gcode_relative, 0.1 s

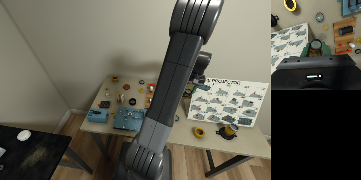R 508 -227 203, 0 0 -100, 15 99 0, 40. Base. Camera -88 13 751, 70 12 -70, 17 -99 0

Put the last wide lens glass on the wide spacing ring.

G91 G1 X-11.0 Y-21.6 Z3.3 A0.0 B0.0 C0.0 S1.4
